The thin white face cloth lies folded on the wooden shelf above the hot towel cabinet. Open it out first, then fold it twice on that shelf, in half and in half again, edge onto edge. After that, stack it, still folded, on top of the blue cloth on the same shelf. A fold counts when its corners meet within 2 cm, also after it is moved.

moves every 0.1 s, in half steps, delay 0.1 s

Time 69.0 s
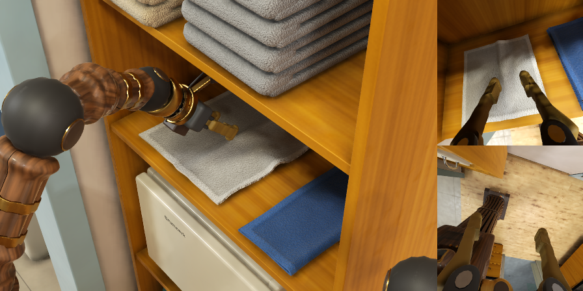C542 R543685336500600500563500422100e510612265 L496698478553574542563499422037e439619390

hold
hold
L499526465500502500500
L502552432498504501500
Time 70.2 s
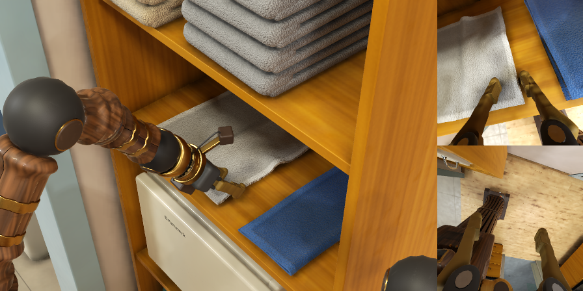C542 R543685336500600500563500422100e510611265 L499719460553576538560499420037e441620390

hold
L495514492498500501463
hold
hold
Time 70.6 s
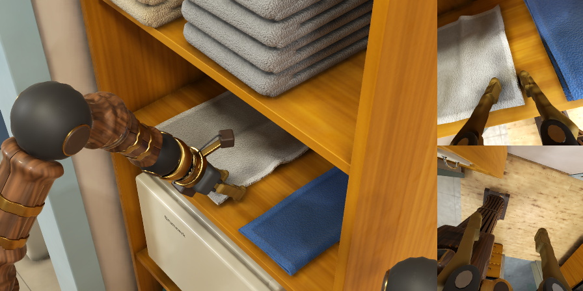C542 R543685336500600500563500422100e510611265 L498719460552576539560500420025e442620390

hold
hold
L496510491497502499500
L496508491
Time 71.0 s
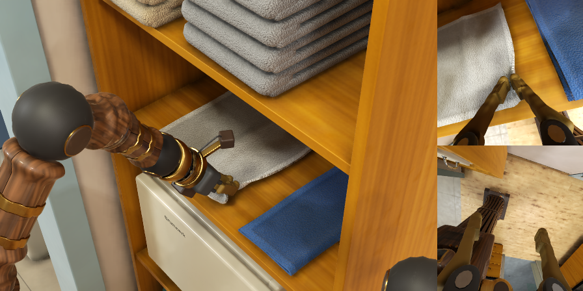C542 R543685336500600500563500422100e510611265 L498719460552576539560500420003e442620390

L495498492
L492484495
L490470499e480506535
L488462503e495506518
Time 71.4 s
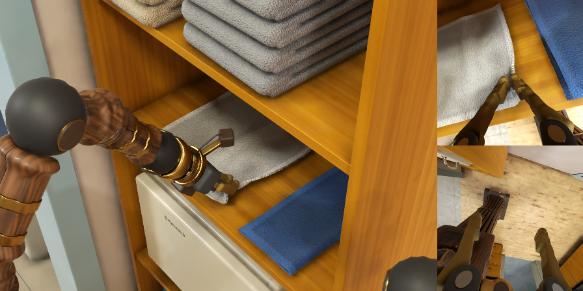C542 R543685336500600500563500422100e510612265 L498717460552576538559499419003e437619392

L488470500500498500500
hold
L493496497500498500500
hold
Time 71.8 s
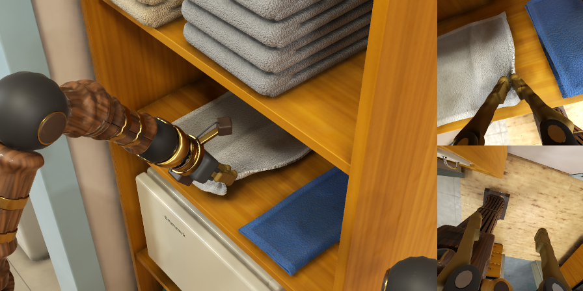C542 R543685336500600500563500422100e510612265 L498713461552577538560499420003e435617391

hold
hold
hold
hold
L483468514
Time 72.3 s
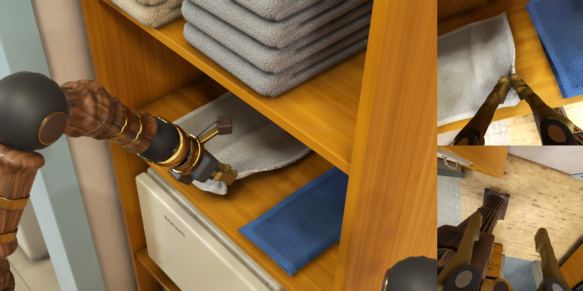C542 R543685336500600500563500422100e510612265 L498713461552577538559499420003e435617391

L468436532500498500500
L449414554498496501500
L435416568
L423434580500494500500
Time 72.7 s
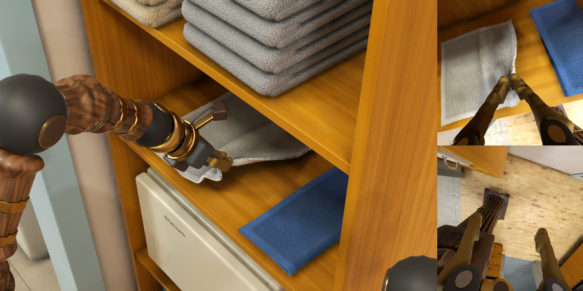C542 R543685336500600500563500422100e510612265 L494704466552577538560499420003e435616386

L418456591502494499500
L414486596503494498500
L416510595503494498500
L421538587
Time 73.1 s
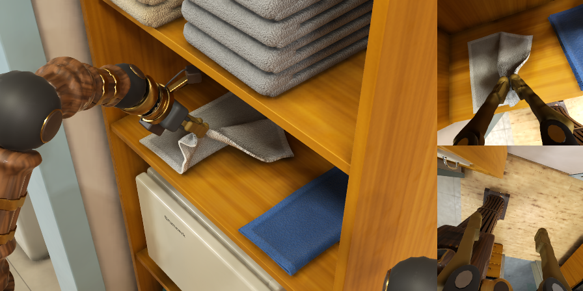C542 R543685336500600500563500422100e510612265 L482698480551577539562499421003e430617394

L430558579502494499500e499560605
L438570566e503566600
L449572554e506566591
L460570538e508564578
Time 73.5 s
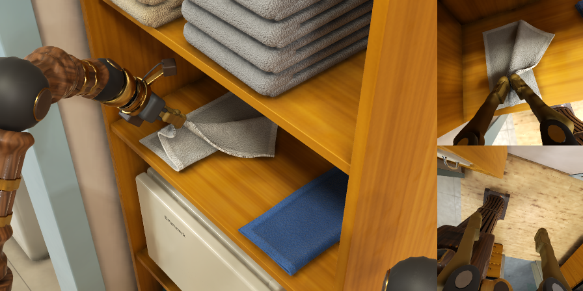C542 R543685336500600500563500422100e510612265 L472707493551576540563499423003e425622407

L470564524
L482546512
L488526503
hold
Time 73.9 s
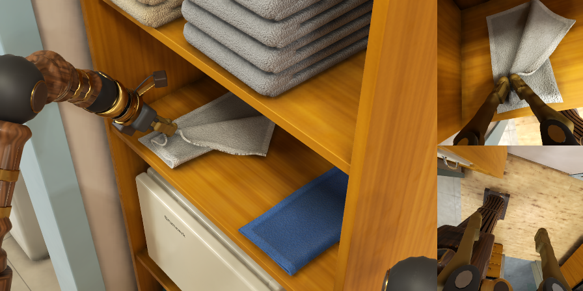C542 R543685336500600500563500422100e510612265 L468716497551576541564499423003e421627414

hold
hold
hold
L487496506500498500537
L479494516
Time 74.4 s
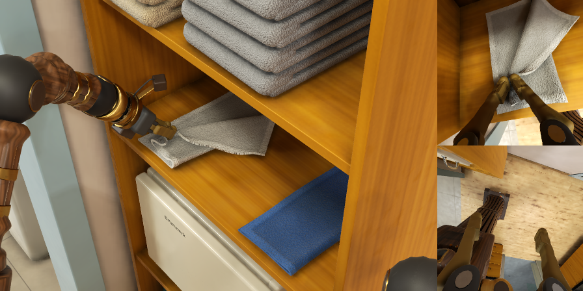C542 R543685336500600500563500422100e510612265 L468717497551576541564499423003e421627414

L474492522
L470490524
L467484531
L466472532
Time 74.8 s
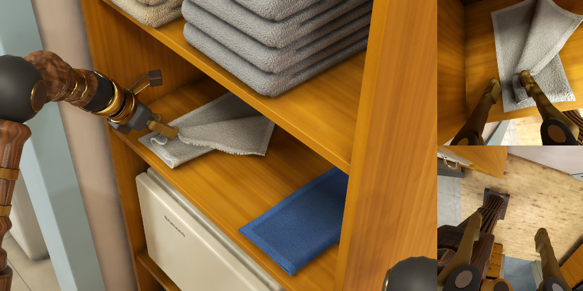C542 R543685336500600500563500422100e510612265 L465716500550576541564499423040e421628415

L479450519502502499500
L502432496502504499500
L541432464502512499500
L574446438503520498500
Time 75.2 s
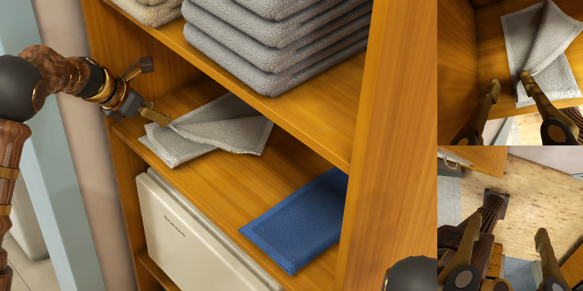C542 R543685336500600500563500422100e510612265 L463709504551576540563498422040e422626413

L597464418503528498500
L607474412502532496497
L611476410502532496500e563510483
L611476410501532494500e566514484
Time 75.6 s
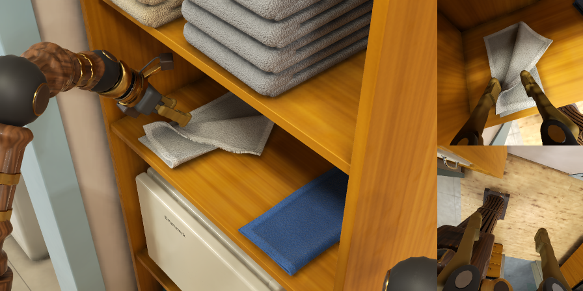C542 R543685336500600500563500422100e510612265 L478703492557575534551499414037e425622406

L612476408501534494500e568518487
L606480410502532496500e566522491
L576484434502524496500e557524499
hold
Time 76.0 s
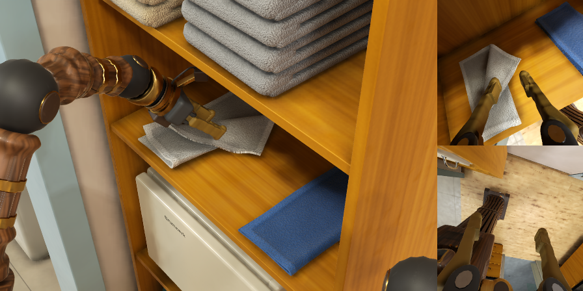C542 R543685336500600500563500422100e510612265 L494700480563573525538499407037e429621402

hold
hold
hold
L496498498
